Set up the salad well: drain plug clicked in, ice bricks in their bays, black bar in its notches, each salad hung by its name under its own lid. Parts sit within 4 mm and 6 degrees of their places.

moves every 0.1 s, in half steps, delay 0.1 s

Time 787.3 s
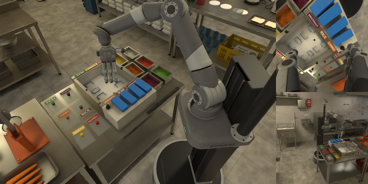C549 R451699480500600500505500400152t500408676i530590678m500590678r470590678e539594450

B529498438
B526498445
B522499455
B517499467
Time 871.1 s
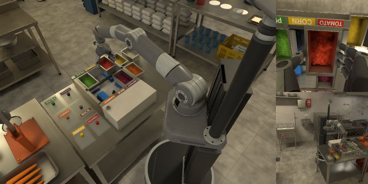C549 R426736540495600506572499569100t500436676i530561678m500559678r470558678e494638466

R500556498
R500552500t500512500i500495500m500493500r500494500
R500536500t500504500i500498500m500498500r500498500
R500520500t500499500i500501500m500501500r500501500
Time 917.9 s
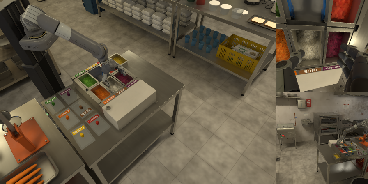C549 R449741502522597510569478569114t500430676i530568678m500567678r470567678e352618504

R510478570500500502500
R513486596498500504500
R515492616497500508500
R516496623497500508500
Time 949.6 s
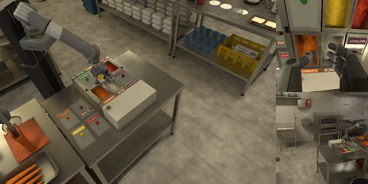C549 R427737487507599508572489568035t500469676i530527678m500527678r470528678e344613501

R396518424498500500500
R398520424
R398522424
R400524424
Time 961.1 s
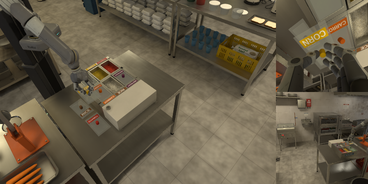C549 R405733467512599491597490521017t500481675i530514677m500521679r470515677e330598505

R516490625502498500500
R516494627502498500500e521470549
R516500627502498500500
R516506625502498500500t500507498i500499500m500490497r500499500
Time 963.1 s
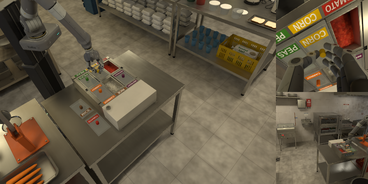C549 R412742526513599495596488525017t500481676i530513677m500521679r470513677e349590529

Rt500497500i500504500m500503500r500504500
R498500500t500496500i500505500m500503500r500505500
Rt500492500i500510501m500506500r500510501
Ri500509501m500504499r500509501
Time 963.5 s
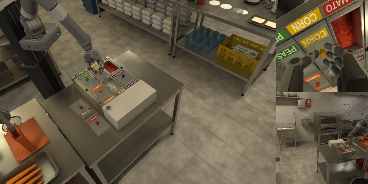C549 R412744526513599495596488525023t500478676i530516677m500525679r470516677e351591529

Rt500494500m500501499r500508501
Rt500495500i500504500
R500494500i500502500
R500476500
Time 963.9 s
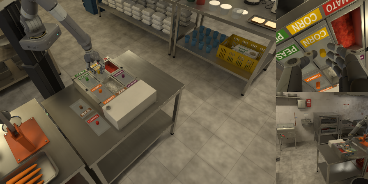C549 R412744526513599495596488525032t500472675i530525678m500528678r470525678e350591528

R499458494i500502500r500502500
R494442483500502500500
R482440462500506500500
R468450428500510500500e436480477
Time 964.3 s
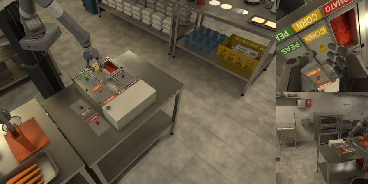C549 R411735525513599495596488524034t500470676i530527678m500527678r470527678e344586529

R457468402500516502500
R451486386500522502500
R451502384500524502500
R451516386500524502500
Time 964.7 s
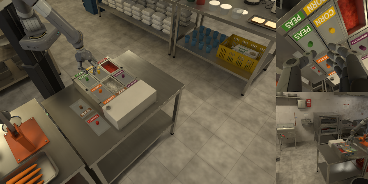C549 R402727505512599493599489513034t500470676i530527678m500527678r470528678e332583524

R451528386498526502500
R452542390498526502500
R455556398498526502500e498544445
R458574409498522502500
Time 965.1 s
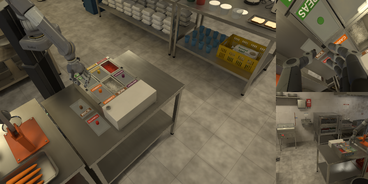C549 R392733480509599491599490494034t500470676i530527678m500527678r470528678e328589514

R465586421496518500500
R478588445496514500500
R487578470498510500500
R493558487
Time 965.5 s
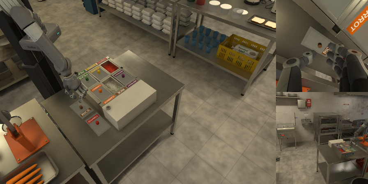C549 R384751463507599489597491479034t500470676i530527678m500527678r470528678e330602502

R498536496
R502518500
R500510502
hold
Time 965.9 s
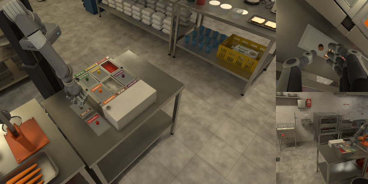C549 R383760461507599488597491477034t500470676i530527678m500527678r470528678e334608499

hold
hold
hold
R502512498
R502526498
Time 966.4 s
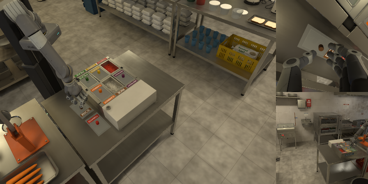C549 R383761461507599488597490478034t500470676i530527678m500527678r470528678e335609499

R502536500
R500536500
R500532500
R500524500t500504500i500497500m500495500r500496500
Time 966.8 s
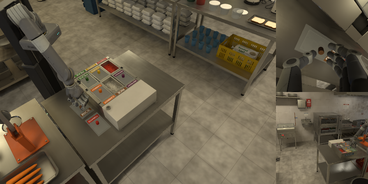C549 R383768460507599488597491478034t500470676i530527678m500527678r470528678e338614497

R500512500t500511500i500489500m500488500r500488500
Rt500511500
Rt500510500i500495500m500494500r500495500
R500502500t500499500i500495500m500499499r500496500
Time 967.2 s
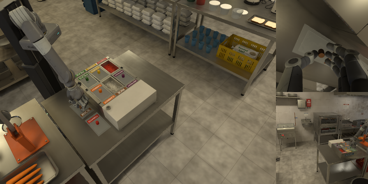C549 R383771460507599488597490478019t500477676i530520678m500519679r470519678e339616496

R500502500t500502499i500500499m500496499r500499500
Rt500505498i500498499m500493498r500497499
Rt500508497i500498499m500492498r500497499
R500498500
R498484500t500508497r500498499
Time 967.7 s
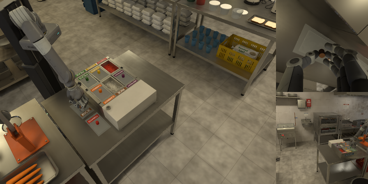C549 R383771460507599488597490478017t500479675i530516677m500519679r470515677e339616496

R496462498m500492497r500498499
R495432493i500499500m500491497
R499408492t500507498
R512394499500502502500e461438528
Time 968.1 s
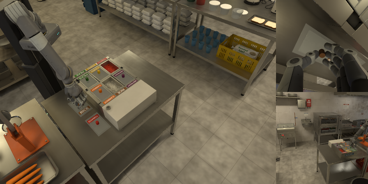C549 R383760459507599488597490478017t500479675i530515677m500519679r470513677e335610498

R529394511500510502500
R544410521500538500500
R553430528502568500500
R557448531502584500500
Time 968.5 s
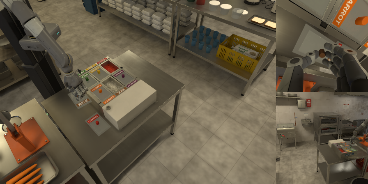C549 R389739462505599486590490458017t500479675i530515677m500519679r470513676e332597507

R555460528500588500500
R551470528500586502500
R549476528500586502500e552508534
R547484528500586500500e547514528
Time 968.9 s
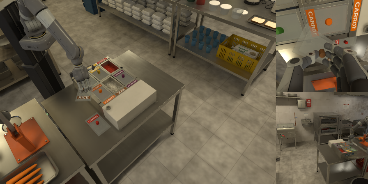C549 R401731469495599487545491411017t500479675i530515677m500519679r470513676e344594518

R545486525498586500500e547516526
R545488525500586500500
R545492525500586500500
R545494525500584500500
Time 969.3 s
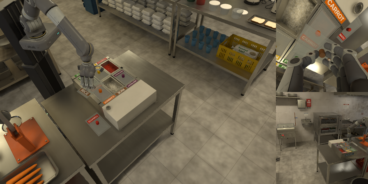C549 R411728475488599493480491402017t500479675i530515677m500519679r470513676e355597524

R545496527500584500500
R545498527500586500500
R547500528500586500500
R549502528500586500500e529528511
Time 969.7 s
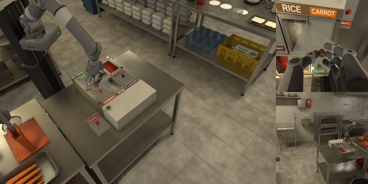C549 R422728482486599503419491442017t500479675i530515677m500519679r470513676e366605529

R551506530500586500500e527526511
R552512534500586500500e530528516
R558518537498582500500e532528518
R556528535498568500500e532534518
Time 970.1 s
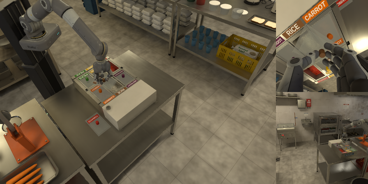C549 R433730488490599510401490496017t500479675i530515677m500519679r470513676e371609531

R551534532500552500500e531536514
R534536520500528498500
R517528508
R506518503
